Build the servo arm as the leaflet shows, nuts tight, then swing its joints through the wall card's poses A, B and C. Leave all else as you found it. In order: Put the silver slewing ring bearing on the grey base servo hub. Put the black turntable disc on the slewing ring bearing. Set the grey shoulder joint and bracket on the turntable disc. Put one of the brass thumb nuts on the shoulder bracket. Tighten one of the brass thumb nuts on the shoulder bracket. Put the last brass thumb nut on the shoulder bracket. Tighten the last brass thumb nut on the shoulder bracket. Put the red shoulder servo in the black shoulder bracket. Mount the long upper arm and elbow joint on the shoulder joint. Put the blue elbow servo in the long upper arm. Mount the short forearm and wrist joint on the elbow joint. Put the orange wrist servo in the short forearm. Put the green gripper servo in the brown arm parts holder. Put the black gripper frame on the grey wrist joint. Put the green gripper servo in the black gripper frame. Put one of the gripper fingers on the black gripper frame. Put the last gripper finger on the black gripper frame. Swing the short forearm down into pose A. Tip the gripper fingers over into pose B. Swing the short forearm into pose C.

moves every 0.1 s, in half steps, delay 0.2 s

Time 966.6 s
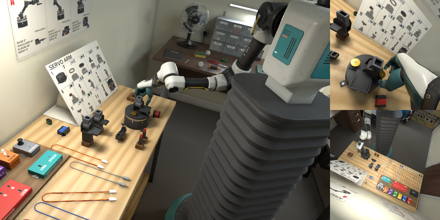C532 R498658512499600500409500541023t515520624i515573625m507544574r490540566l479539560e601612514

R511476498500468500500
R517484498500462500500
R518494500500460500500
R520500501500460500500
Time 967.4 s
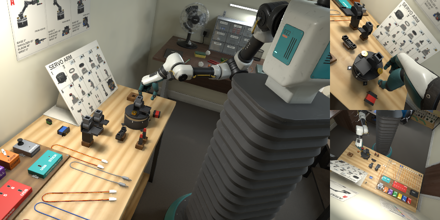C532 R505654513500600500400500493023t515520625i515573625m507544574r490540566l479539560e607603533

R519506505500460500500
R519506507498460500500
R519506507498460500500
R519506509500460500500
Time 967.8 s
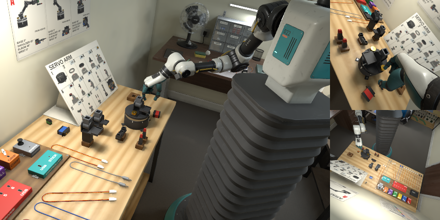C532 R509656515500600500407500462023t515520625i515573625m507544574r490540566l479539560e608596543

R519504509500460500500
R519504509500460500500
R519504509500460500500
R519506509500460500500
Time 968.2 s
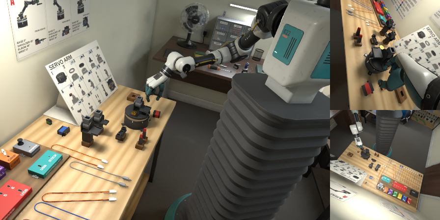C532 R513657516499600500419500441023t515520625i515573625m507544574r490540566l479539560e606587552

R519506509500460498500
R519506509500460498500
R517504508500460500500
R517506508500458500500
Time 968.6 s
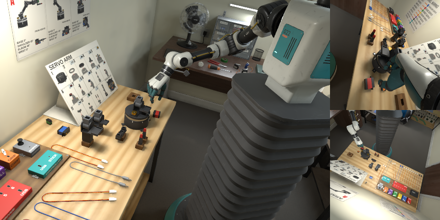C532 R516659518500600500439500421023t515520625i515573625m507544574r490540566l479539560e602582556

R517508508500460500500
R517510506500460500500
R515510506500460500500
R513514505500460498500
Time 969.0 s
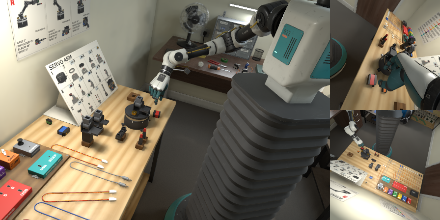C532 R520661520499600500463500407023t515520625i515573625m507544574r490540566l479539560e598581556

R507522504500466498500
R504530501500474500500
R502536499
R502532499
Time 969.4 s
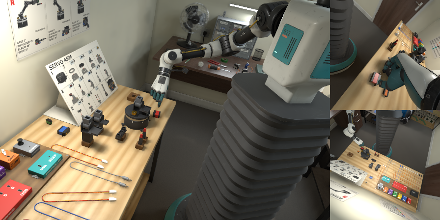C532 R522667521499600499487499401023t515520625i515573625m507544574r490540566l479539560e595587551

R502518499
hold
hold
hold
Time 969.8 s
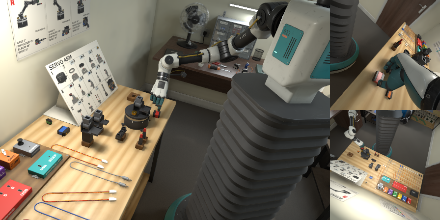C532 R522670521500600500488500401023t515520625i515573625m507544574r490540566l479539560e595591547

Ri500502501
Rt500494501i501509502m499501507
Rt500482501i502519501m498511531
Rt500475500i506526499m497537547
Rt500476498i506522498m500557540
Rt500483497i506512498m502543520
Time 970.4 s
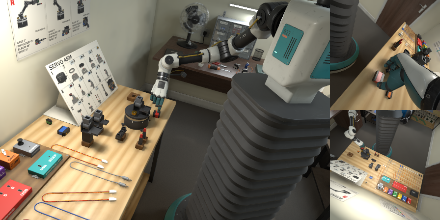C532 R522670521499600500488500401067t515500626i519597626m504566616r490540566l479539560e595591547

Ri503505499m502525502
Rm501512499
Rt500499500
hold
